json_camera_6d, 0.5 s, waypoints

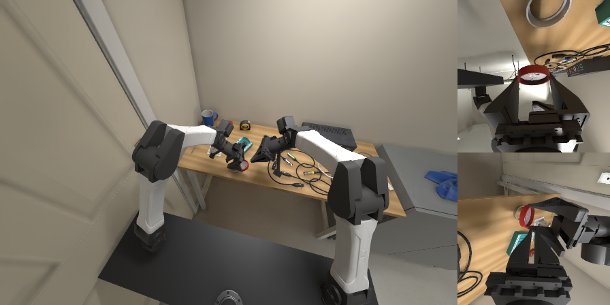R 110 37 689, -68 27 68, -68 -56 -47, 6. L 60 59 748, 78 52 36, 26 -78 57, 61. Camera 1501, 0 -63 -78
{"right": {"position": [0.110, 0.037, 0.689], "rotation": [-0.254, 0.787, -0.563, -0.684, -0.557, -0.471], "gripper": 0.006}, "left": {"position": [0.060, 0.059, 0.748], "rotation": [-0.575, 0.348, 0.740, 0.259, -0.781, 0.568], "gripper": 0.061}}

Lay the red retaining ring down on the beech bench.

{"right": {"position": [0.114, 0.040, 0.686], "rotation": [-0.247, 0.786, -0.567, -0.688, -0.554, -0.468], "gripper": 0.006}, "left": {"position": [0.060, 0.058, 0.749], "rotation": [-0.578, 0.345, 0.739, 0.257, -0.782, 0.567], "gripper": 0.057}}
